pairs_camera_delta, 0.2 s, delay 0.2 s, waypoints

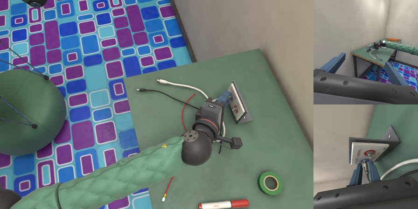R 206 -18 739, 54 -61 58, 10 74 67, 20. L -242 -496 745, 77 60 -19, -63 77 -9, 110. Base. Camera 731, 0 -40 -91

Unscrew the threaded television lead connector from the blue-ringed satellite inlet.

R: position x=-1 y=-2 z=+0 rotation rx=-18.7 ry=+3.8 rz=-1.7 grip=-12 | L: position x=+0 y=+0 z=+0 rotation rx=+0.0 ry=+0.1 rz=+0.0 | base forward=-1 left=+0 turn_left=+0.0
